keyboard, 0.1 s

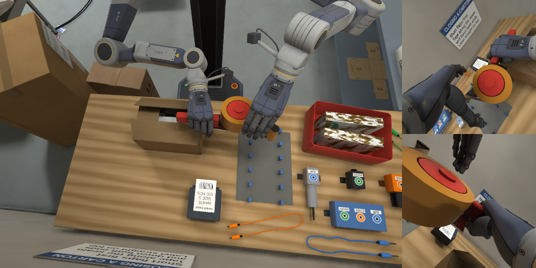R -21 685 230, -1 79 -61, 14 -61 -78, 0, tips 22 60 109, 21 41 79, 5 33 76, -8 28 73, -18 28 75. L 129 595 264, 0 100 0, 51 0 86, 96, tips 16 23 117, 21 -117 118, 4 -117 119, -13 -117 115, -27 -111 97. Base. Camera 926, -5 94 32, 100 5 0

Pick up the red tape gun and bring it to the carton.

R> a19 r10 w1 k3 q2 j2
